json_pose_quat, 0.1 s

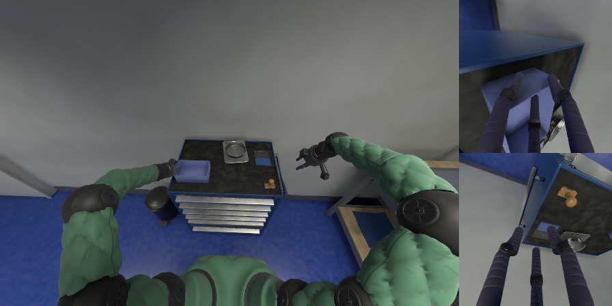R 546 -336 221, 32 13 -94, -76 63 -18, 43. L 612 356 69, 67 0 -74, 64 50 58, 43. Camera 55 3 828, 67 3 -74, 4 -100 0
{"right": {"position": [0.546, -0.336, 0.221], "rotation": [0.177, -0.432, 0.884, -0.013], "gripper": 0.043}, "left": {"position": [0.612, 0.356, 0.069], "rotation": [0.312, 0.466, 0.808, 0.179], "gripper": 0.043}}

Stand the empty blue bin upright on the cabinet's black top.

{"right": {"rotation": [0.178, -0.432, 0.884, -0.012]}, "left": {"position": [0.588, 0.361, 0.115]}}
